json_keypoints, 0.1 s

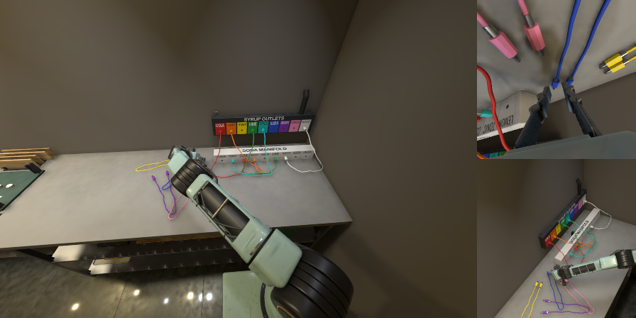R 762 324 39, 64 -21 -74, 32 95 1, 29. Base. Head -4 44. Camera 2 129 756, 72 -5 -69, -7 -100 0
{"arm": {"points": [685.1, 349.1, 127.5, 754.0, 300.2, 38.7, 769.9, 347.0, 39.1]}, "base": [0.0, 0.0, 0.000], "head": [-0.069, 0.767]}

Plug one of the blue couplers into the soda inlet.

{"arm": {"points": [685.1, 349.0, 115.2, 754.3, 300.5, 26.6, 769.9, 347.4, 26.8]}, "head": [-0.066, 0.769]}
